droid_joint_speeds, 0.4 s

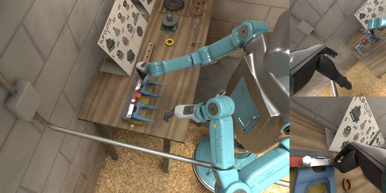R joints 25 21 -15 88 -14 -93 71, 502 -389 929, 1 -5 -100, 43 -90 5, 0, tips 14 41 121, 19 54 123, 7 44 66. L joints 82 25 -50 122 64 -107 55, 407 60 1263, 0 0 -100, -90 43 0, 96, tips 15 12 123, 21 -106 124, 4 -107 125. Torso joints 431. Base. Camera 584 468 2256, -5 -48 -88, -98 18 -5

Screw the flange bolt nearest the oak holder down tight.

[-0.01, 0.03, 0.00, 0.02, 0.07, 0.06, -0.08, 0.84, 0.000, -0.020, 0.006, -0.005, 0.015, 0.003, 0.000, 0.001, 0.013, 0.00, 0.00, 0.00, 0.00, 0.00, 0.00, 0.00, 0.00, 0.000, 0.000, 0.000, 0.000, 0.000, 0.000, 0.000, 0.000, 0.000, 0.000, 0.000, 0.000, 0.000]
